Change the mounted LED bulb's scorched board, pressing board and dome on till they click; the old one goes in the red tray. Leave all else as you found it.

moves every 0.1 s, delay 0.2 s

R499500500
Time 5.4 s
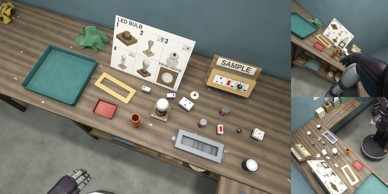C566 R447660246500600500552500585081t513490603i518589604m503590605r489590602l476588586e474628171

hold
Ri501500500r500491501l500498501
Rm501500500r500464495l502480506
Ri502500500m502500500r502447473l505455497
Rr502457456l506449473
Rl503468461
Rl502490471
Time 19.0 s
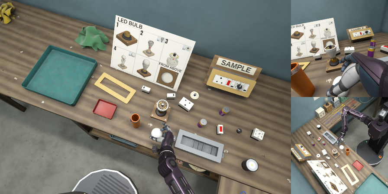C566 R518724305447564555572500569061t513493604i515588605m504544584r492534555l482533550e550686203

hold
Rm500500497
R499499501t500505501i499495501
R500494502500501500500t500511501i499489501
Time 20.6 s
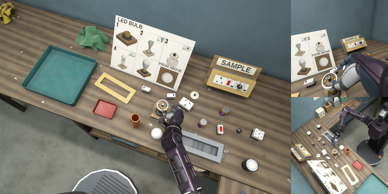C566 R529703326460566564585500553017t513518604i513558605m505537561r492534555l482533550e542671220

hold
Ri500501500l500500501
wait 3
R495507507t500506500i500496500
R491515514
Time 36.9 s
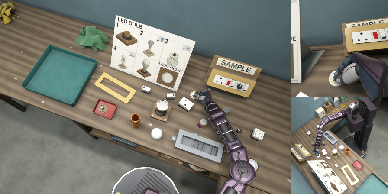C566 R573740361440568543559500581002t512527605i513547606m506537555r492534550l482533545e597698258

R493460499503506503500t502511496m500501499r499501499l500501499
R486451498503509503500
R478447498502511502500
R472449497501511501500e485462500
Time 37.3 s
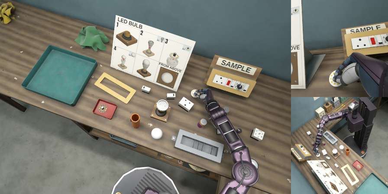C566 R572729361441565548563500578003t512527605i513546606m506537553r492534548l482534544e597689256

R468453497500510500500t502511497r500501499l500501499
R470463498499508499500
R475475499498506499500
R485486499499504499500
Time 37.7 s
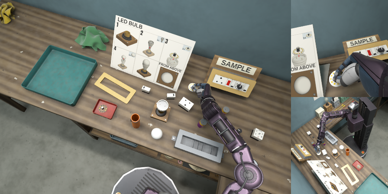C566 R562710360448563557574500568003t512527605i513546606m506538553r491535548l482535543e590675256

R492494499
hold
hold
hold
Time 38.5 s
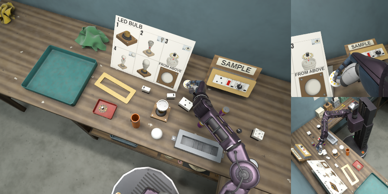C566 R557705360451565559577500564003t512526605i513546606m506538553r492535547l482535542e587673256

B452515491
B445517491
B444517491
B448516491
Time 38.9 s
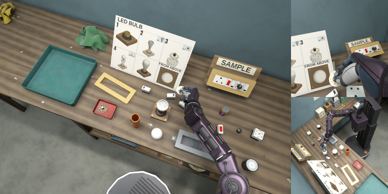C566 R545704349452565560578499563003t512526605i513546606m506538553r492535547l482535542e577672248

B456514492
B468510494
B482505497
hold
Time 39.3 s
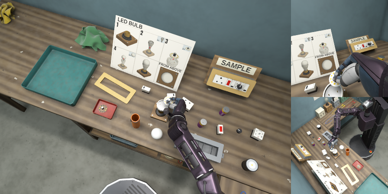C566 R529704335454565561580499561003t512526605i513546606m506538553r492535547l482535542e556673232

hold
hold
hold
hold
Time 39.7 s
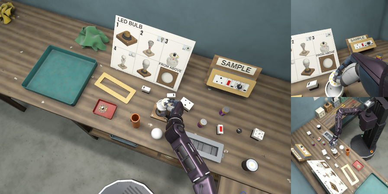C566 R529705335454565561580500560003t512526605i513546606m506538553r492535547l482535542e555673231

hold
hold
R494496499499502500500
R490494499499504499500
R488498499498505498500
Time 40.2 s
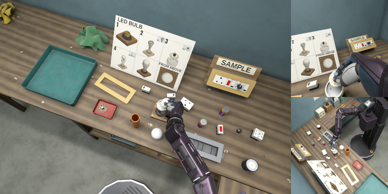C566 R529704335454565561580500560003t512526605i513546606m506538553r492535547l482535542e554672231

R491505500498504498500e494503506
R496506500498503499500
hold
hold
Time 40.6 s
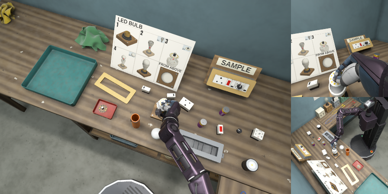C566 R526705335459567562583500555003t512526605i513546606m506538553r492535547l482535542e552672233

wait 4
R498504499500503500500
R496509499500507501500e497506505
R495512499499510501500e497512508
R496512500499511501500e497515509
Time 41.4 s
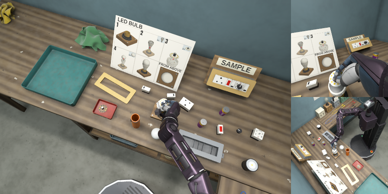C566 R526706334461567563585500553003t512526605i513546606m506538553r492535547l482535542e551673233

R498510500500507501500e499513507
R498508499t503511497r500501500e501511505
R499506499500501500500e503510502
R499505499e503510502
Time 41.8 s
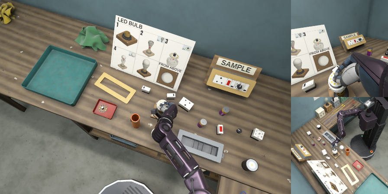C566 R525711335467567566590502543003t512526605i513546606m506538553r492535547l482535542e551678236

R499506500e503511502
R499505500e503510502
R499506499e503509501
R499505499e503509501
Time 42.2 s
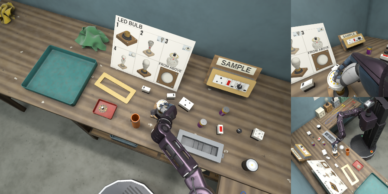C566 R525713335467567566591502542003t513526605i513546606m506538553r492536547l482535542e552682237

Re502508501
hold
hold
hold
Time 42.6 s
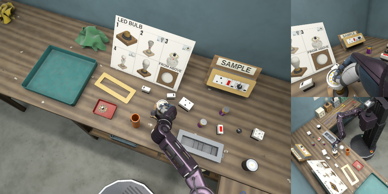C566 R525714334468567567591502542003t514526605i514546606m506538553r492536547l482535542e553684237

Rt500508498i501492497
R498501500t500503499i500497499e501505501
R498500500t500499500i500501500e501507502
R499500500t500497500i500503500e502508501
Rt500495500i499504500
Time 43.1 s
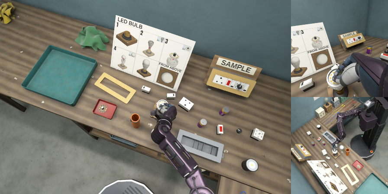C566 R525714334468567567591502542004t514526605i513547606m506538553r492536547l482535542e553686237

R499498500t499484499i499520498m500498503r500500501l500499503
R499494500501497500500t499475500i499529499m500499503r500498505
R498490499501493499500t499473500i499530499m500499506r500499504l501498505
R500485496501490499500t499478499i500526499m500500505l500499502
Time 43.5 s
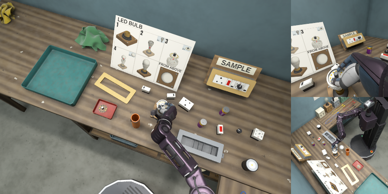C566 R525713335467567566590502543023t514513605i513561605m506536555r492535549l482534545e553686237

R500481491502488499500t500493499i501512499m500500505r500499503l500500501
R500490475503491501500i501502500l500500501
R501505459504495502500i500497500m500500502r500499503
R501518450504498503500
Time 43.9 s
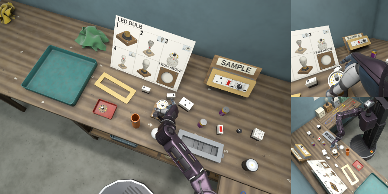C566 R525708332460566563584500554055t513494604i513587605m506536561r492534553l482533547e557685235

R501524449503499502500i500499500l500500501e532509468
R499528451501499501500l500500501e526509471
R498530453r500500501l500500501
R497531459498498500500l500500501
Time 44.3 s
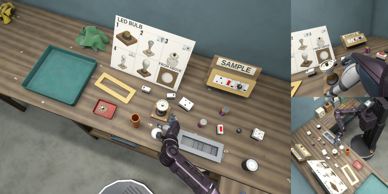C566 R526716311456562565582499557053t513495604i513584605m506536562r492533555l482533548e572688221

R496530466497498499500
R495525479
R494518490l501500501
R496509498499500499500
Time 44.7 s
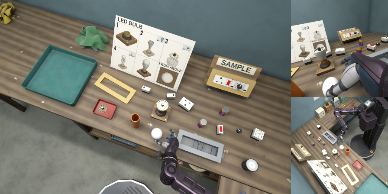C566 R525727298455563563581500558053t513495604i513583605m506536562r492533556l482533549e577694215

R497504499
hold
hold
hold
hold
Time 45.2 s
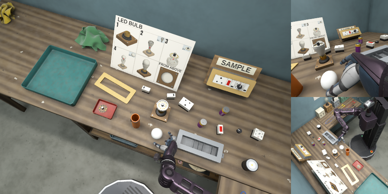C566 R524730297455564562581500558053t513495604i513583605m506536562r492533556l482533550e577695215

hold
R500500501
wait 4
Ri501501500m499500504
Rt500498500i503503500m499504519
Rt500496499i505504499m499523536
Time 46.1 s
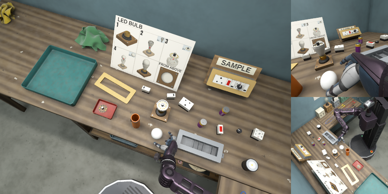C566 R524730297455564562581500558053t513495604i513584605m505536563r492533556l482533550e577695215

Rt500495499i506504499m499544537
Rm499547522
Rm502530506
Rm502515500
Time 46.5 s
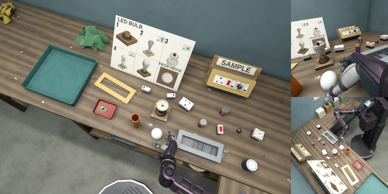C566 R524730297455564562581500558078t513490603i519586605m504575605r492533556l482533550e577695215

hold
hold
Rm500501500
R498501501t500509501i500496500m500495500
R494507507i500496500
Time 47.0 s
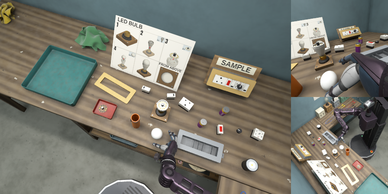C566 R524730297455564562581500558081t513489603i520586605m506590605r492533556l482533550e577695215

R489514513t500508501i500498500
R487519517t500506500i501502499m500495500
R487519516t500506500i501503498
R490516512t500505500i500503498m500495500
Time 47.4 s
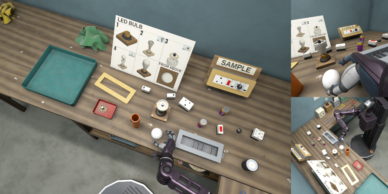C566 R521734301455564562581500558070t513499604i519579607m506584605r492533556l482533550e574699220

R493512507t500506500i500508498m500495500
R497507504t500506500m500495500
R498503501m500495500
Rt500505500m500495500
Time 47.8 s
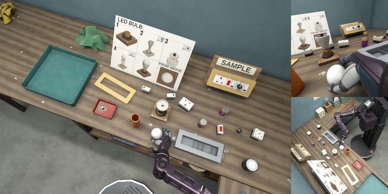C566 R519739305455564562581500558063t513505604i520583606m505578605r492533556l482533550e572702223

Rt500504500m500495500
Ri500498501m500498500
Rt500512499i500494502m500494499r500500498l500500499
Rt501522497i499489503m500490499l500500498
Rt501524496i499489502m500487498r500500497
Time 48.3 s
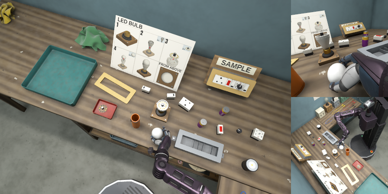C566 R519740305455564562581500558059t513509604i520586605m505575606r492533556l482533550e572703224

Ri500492501m500484497l501500498
Rt500521495i500494500m499482496r500500498l501500498
Rm499482497r500500498
Rt500522495r500500498l500500498
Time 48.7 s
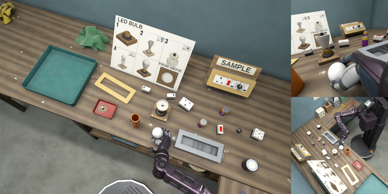C566 R519740305455564562581500558051t514513605i520577607m505576605r492533553l483533547e572703224

hold
Rr500500498l500500498
R499500500
R499496500
R499490500t499522495m501483497r500501498l500501499
R499479502501500501500
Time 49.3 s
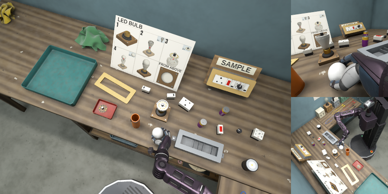C566 R519739305455564562581500558051t514513605i519576607m504576605r492533550l482533545e572703224

R500468504502499501500e501478497
R501458508502499502500
R502452513502499502500r499501499l500501499
R504452521502499501500
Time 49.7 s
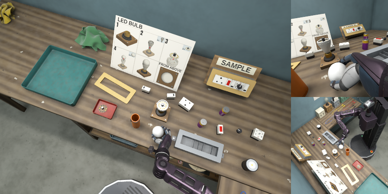C566 R519730306454563563581500559051t513513604i520576607m505576605r492534548l482534544e572695223

R505455528502498500500
R506460534501498500500
R507465540499498499500r500501500
R508476542
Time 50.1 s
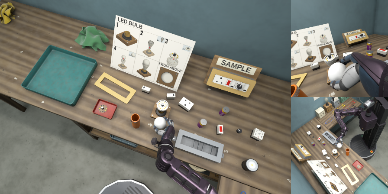C566 R521712315452561563580500560051t513513604i520576607m505576605r491535547l482535543e568686225

R508487542498499498500
R507499534
R504508521499500498500
R502510509
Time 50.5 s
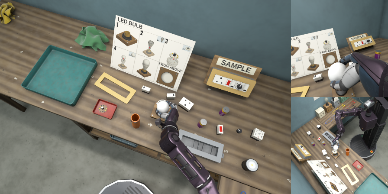C566 R523704331452563561578500562051t513513604i520576607m505576605r491535547l482535543e559683232

R500506502500500499500
hold
hold
R499500500
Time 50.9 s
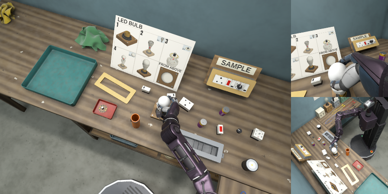C566 R524707335452564560578500562051t513513604i520576607m505576605r491535547l482535543e558685234

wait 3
R497505498
R496509497
R496510497
R498508498
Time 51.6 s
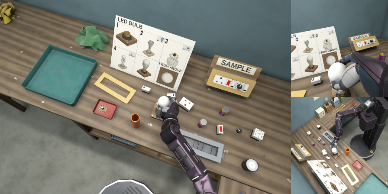C566 R524709334452564560578500562051t513513604i520576607m505576605r491535547l482535543e558686234

R498506499
R499506499
R498505500
R499505500
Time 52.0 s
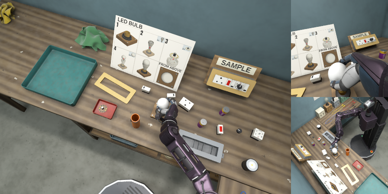C566 R523712334452564560578500562051t513513604i520576607m506576605r491535547l482535543e559687234

R499505500
R499506500
hold
hold
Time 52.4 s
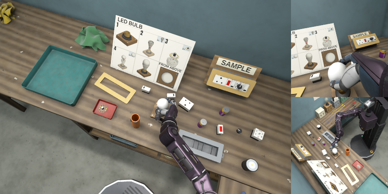C566 R523713334452564560578499562051t514513604i520576607m506576605r491535547l482535543e559688234

hold
R499503501t499511498i499498500m499491499
R499502501t499500500i499500500m500499500
R499500501t500498500i500502500m500502500
Rt500496500i500502500m500504500
R499499500t499485500i500506499m500510500r500500501l500500501
R499498499t499479498i500508498m499510500r500498503l500500503
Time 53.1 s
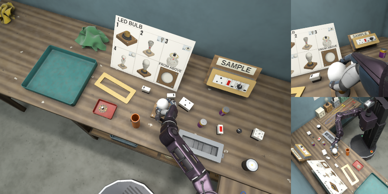C566 R523713334452564560578500562056t515510604i520579607m506578605r491535547l482535543e559688234

R502493496t499486499i500508498m499504500r500499505l500499503
R504487491t499495500i500504499r500499503l501498504
R507478482i500499500r500500502l500499503
R508472473501500501500r500500502e517480477
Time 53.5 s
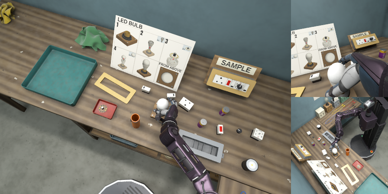C566 R524711333452564560578500562081t513492604i520587605m505586605r492534551l482534546e560687233

R503471462502500502500l500500501
R497473455502500502500r500500502l500500501
R492476455503499502500r500500502
R492479459503499502500
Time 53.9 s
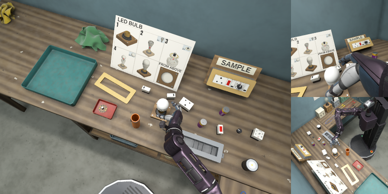C566 R526701320452562562579500562080t513493604i520585605m505585605r492534553l482534548e567680223

R493484469
R495490479r500500501l501499501
R496495490500500501500
hold
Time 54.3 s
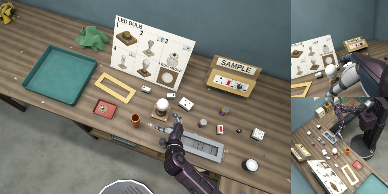C566 R524694307450559563578500562080t513493604i520585605m505585605r492534555l482534549e572676214

R499499500500500500500
hold
hold
R498500500
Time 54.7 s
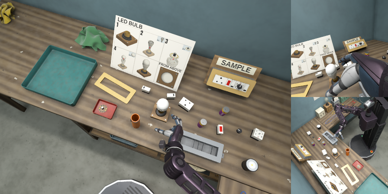C566 R524693306450559564578500562080t513493604i520585605m505585605r492534556l482533550e573676214

hold
hold
hold
hold
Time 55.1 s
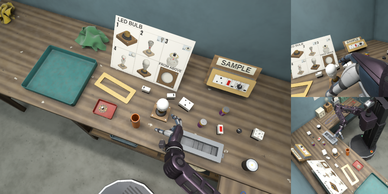C566 R524693306450559564578500562080t513493604i520585605m505585605r492534556l482533550e572676214

R499500500
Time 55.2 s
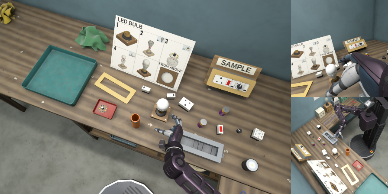C566 R524693306450559564578500562080t513493604i520585605m505585605r492534556l482533550e572676214

done
